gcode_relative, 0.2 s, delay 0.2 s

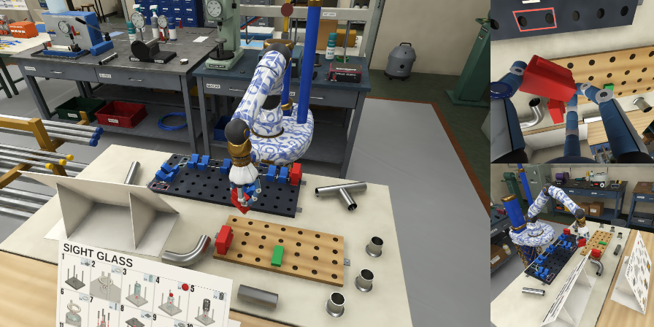R 602 41 120, 10 14 -99, 57 80 17, 48, tips 0 -80 145, 7 4 146, -8 4 146. Base. Camera 1297 224 818, -77 -21 -60, -25 97 -1

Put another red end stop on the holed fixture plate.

G91 G1 X-21.3 Y-1.7 Z-2.4 A0.8 B0.3 C7.7 S33.4
